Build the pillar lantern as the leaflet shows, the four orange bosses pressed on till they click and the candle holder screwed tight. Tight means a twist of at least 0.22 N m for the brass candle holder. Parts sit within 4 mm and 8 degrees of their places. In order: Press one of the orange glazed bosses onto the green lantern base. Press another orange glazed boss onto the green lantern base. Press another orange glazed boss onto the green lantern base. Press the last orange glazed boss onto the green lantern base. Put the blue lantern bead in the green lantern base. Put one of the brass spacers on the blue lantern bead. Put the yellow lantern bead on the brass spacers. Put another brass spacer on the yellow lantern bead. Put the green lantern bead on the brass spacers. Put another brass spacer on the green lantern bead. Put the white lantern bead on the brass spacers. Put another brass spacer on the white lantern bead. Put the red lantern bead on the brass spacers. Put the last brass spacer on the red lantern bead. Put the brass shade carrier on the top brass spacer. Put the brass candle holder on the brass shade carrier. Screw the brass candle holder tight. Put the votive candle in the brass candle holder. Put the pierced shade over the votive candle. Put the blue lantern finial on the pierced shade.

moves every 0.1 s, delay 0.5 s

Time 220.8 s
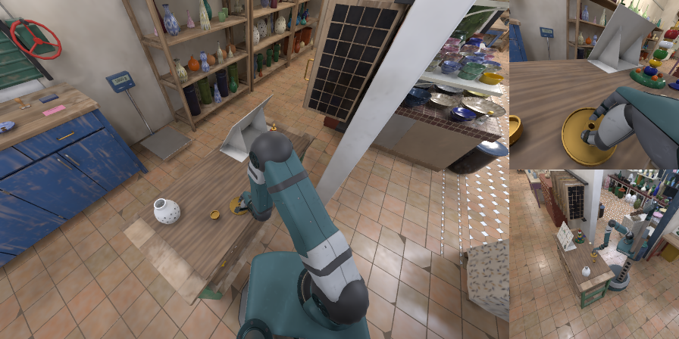C552 R482703353450587503506500600007t516531623i516562625m507545562e513570318 E507552

R503497503t500501501i500499501
Rt500504500i501495500
R500500500t500505500i501494500
Rt500504500i501495500
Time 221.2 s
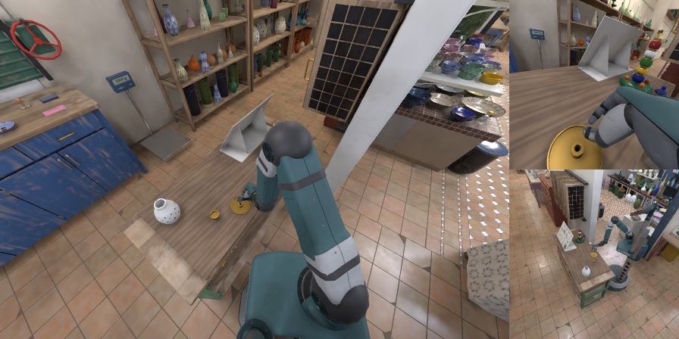C552 R488692360450587507513500599000t516536623i516558624m507545563e520561314 E507552

R501498499t500489500i499509500
R505492497500501500500t500481500i499519500
R508490490
R508496480499499499500
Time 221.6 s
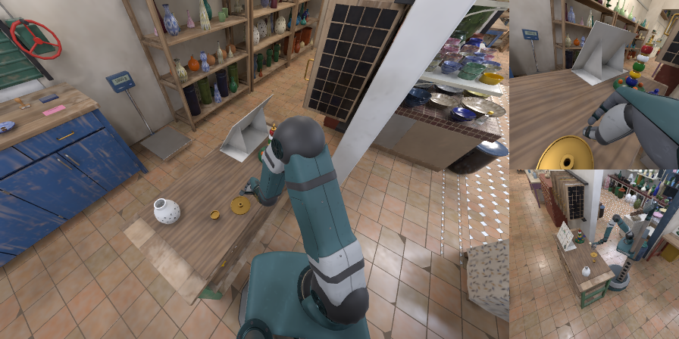C552 R490688363451587508516500599000t515538624i516556626m506543574e523558312 E507552

R503507474499497499500
R494521475500496500500
R489529482501496501500
R491527490
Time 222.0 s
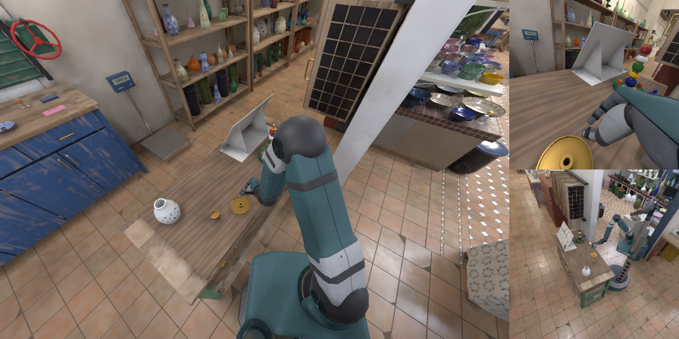C552 R491687362451587508516500599008t515530624i516563626m506543574e524557311 E507552

R495518496500499501500
R498508498
hold
hold
